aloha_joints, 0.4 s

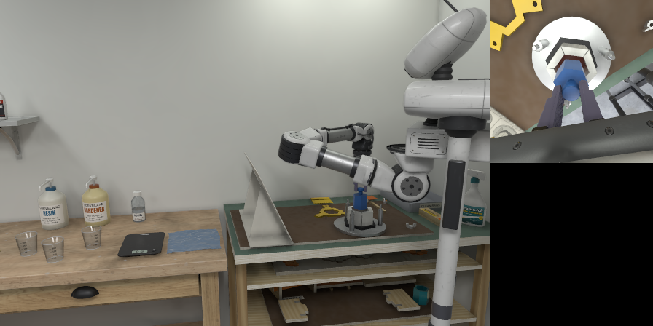R joints -18 104 75 134 -111 -91 -40, 441 -256 999, 0 0 -100, -98 -22 0, 23. Torso joints 629. Base. Camera 89 1214 1416, 50 -84 -21, -86 -51 -3
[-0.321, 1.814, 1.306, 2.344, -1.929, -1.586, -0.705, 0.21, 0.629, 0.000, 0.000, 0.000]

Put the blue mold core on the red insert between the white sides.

[-0.313, 1.780, 1.383, 2.373, -1.851, -1.551, -0.723, 0.16, 0.629, 0.000, 0.000, 0.000]
